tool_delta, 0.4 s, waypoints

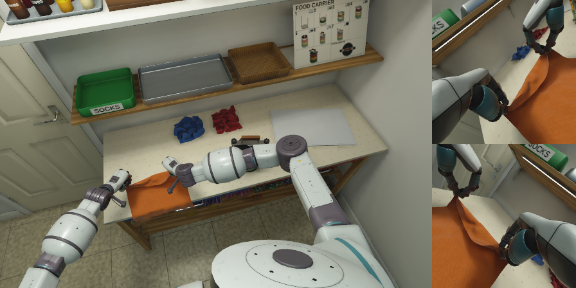R -251 1136 636, -7 97 24, -64 -23 73, 0, tips 23 51 151, 30 70 154, 6 68 153. L -479 1136 566, -7 97 24, -18 22 -96, 0, tips 21 -53 151, 29 -68 154, 6 -68 152. Base. Camera 2036, -2 81 58, 100 2 0

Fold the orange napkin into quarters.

R514470488508503500500t502520492i499484494m500494497 L514530488493504500500t504484493i500514494m499503498 B500500500
